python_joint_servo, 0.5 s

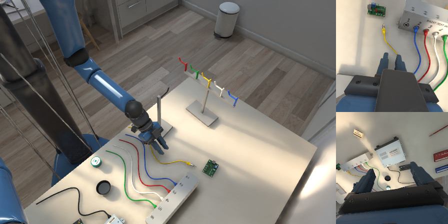R joints -8 40 77 3 -113 -164, 648 -122 1140, 7 5 -100, -11 -99 -6, 94. L joints 13 -15 89 2 -31 -3, 464 299 866, 68 13 -72, 20 -98 1, 22. Torso joints 845. Base. Camera 793 24 1733, -44 40 -81, 65 76 2
right.servo_j([-0.148, 0.692, 1.345, 0.046, -1.964, -2.865])
right.gripper.move(0.094)
left.servo_j([0.225, -0.257, 1.555, 0.039, -0.537, -0.046])
left.gripper.move(0.022)
torso.move(0.845)
base.move(0.000, 0.000, 0.000)

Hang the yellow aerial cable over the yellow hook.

right.servo_j([-0.148, 0.692, 1.345, 0.045, -1.963, -2.864])
left.servo_j([0.239, -0.393, 1.648, 0.258, -0.495, -0.344])
